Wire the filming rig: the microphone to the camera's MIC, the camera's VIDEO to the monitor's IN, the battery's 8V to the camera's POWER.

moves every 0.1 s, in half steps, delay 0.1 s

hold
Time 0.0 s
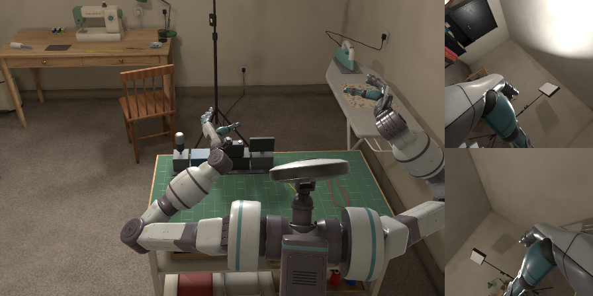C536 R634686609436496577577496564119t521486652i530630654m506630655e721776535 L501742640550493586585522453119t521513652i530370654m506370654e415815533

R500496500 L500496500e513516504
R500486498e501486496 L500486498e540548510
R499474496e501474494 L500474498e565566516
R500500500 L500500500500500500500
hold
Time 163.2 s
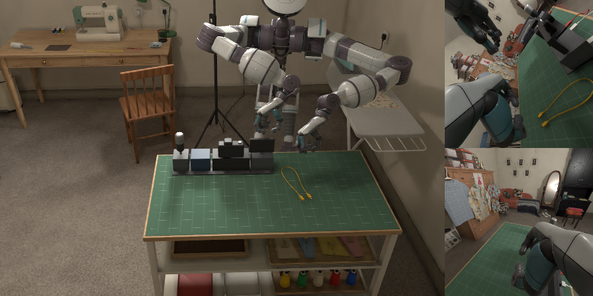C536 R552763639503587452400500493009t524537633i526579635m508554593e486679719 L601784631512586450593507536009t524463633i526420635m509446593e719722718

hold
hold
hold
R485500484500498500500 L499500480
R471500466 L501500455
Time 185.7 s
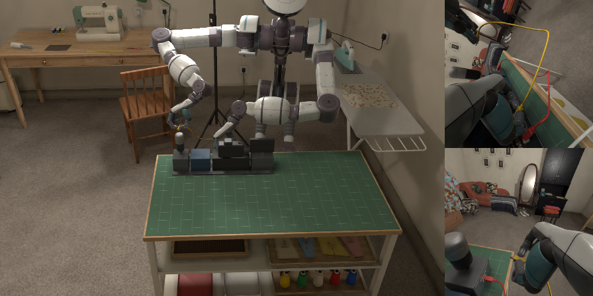C536 R441798705495591459401499510000t526543633i527570636m509556578e413718817 L503823682517583447598481502000t529456633i527429635m509444578e632763696

hold
L507504481498496500500
L505506481494494499500
L505506481490500500500
L508508483486508500500e510492497
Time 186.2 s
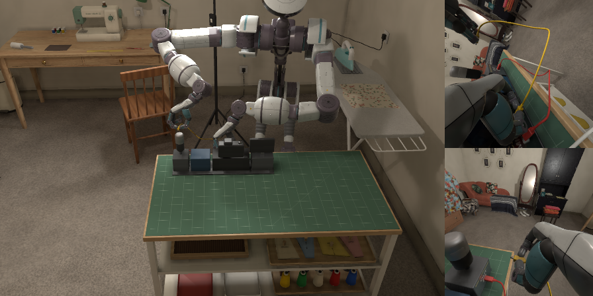C536 R442798705495591459401499510000t526543633i527570636m509556578e413718816 L503823682518582445598481504000t529456633i528429635m509444578e632763696

L509506480492514499500
L509504480502514498500
L508502483512510498500
L506500485516504500500
L504500483514492500500
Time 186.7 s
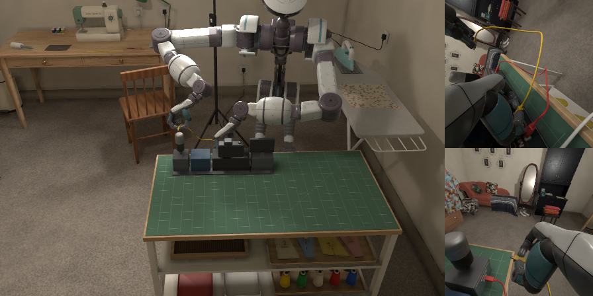C536 R442798705495591459401499510000t526543633i527570636m509556578e413718816 L504823681512582444598481494000t528456633i527429635m509444578e634760694

L502500484510484500500
Rt500511495m500499501 L502502486500482500500
L502504486492486499500
L504504487492498499500
L506504487494508499500
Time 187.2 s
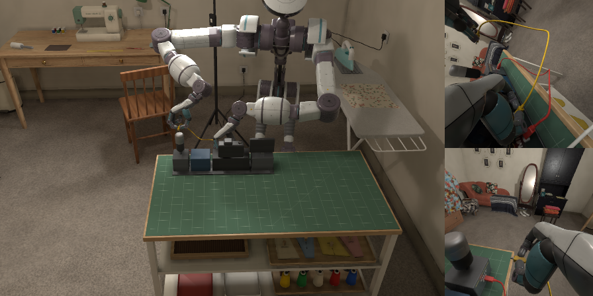C536 R442798705495591459401499510000t525543633i527570636m509556579e413718816 L504823681517583446598481503000t528456633i528429635m509444578e632762695

hold
hold
hold
L504502489
L505502493
L504502497
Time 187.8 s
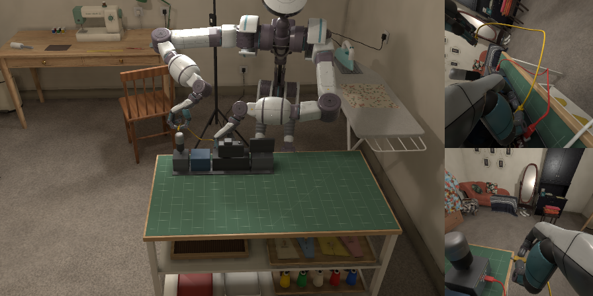C536 R441798705495591459401499510000t525543633i527570636m509556579e413718816 L504823681515582444598481499000t528456633i527429635m509444578e633761695

L504502501
hold
hold
hold
L502502502
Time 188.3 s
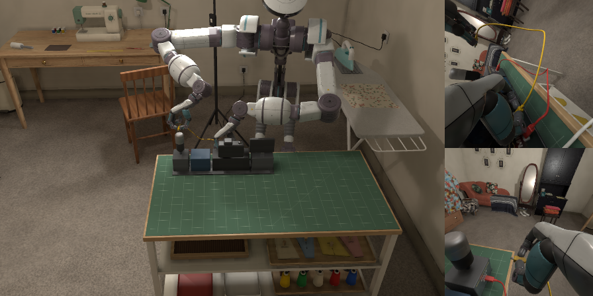C536 R442798704495591459401499510000t525543633i527570636m509556579e413718816 L504823681515582444598481499000t527456633i527429636m509444578e633762695

L503502504
hold
hold
hold
Lt501487494i502513493
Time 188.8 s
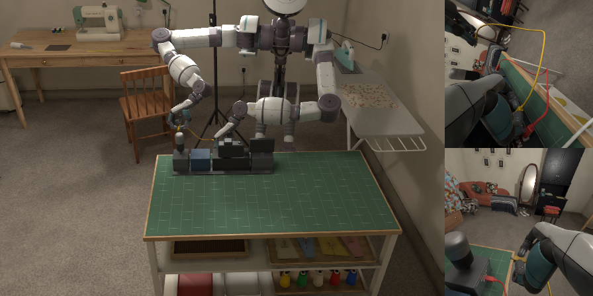C536 R442798704495591459401499510000t525543633i527570636m509556579e413718816 L504823682515582444598481499000t526456633i527429636m509444578e633762695

R500498498 Lt501500500i500501500
L502500500t500501500i500499500
R502500498
Lt500501500
L500500502t500502500i500499500
L501492518t501506500i500495499m500500501e499492496
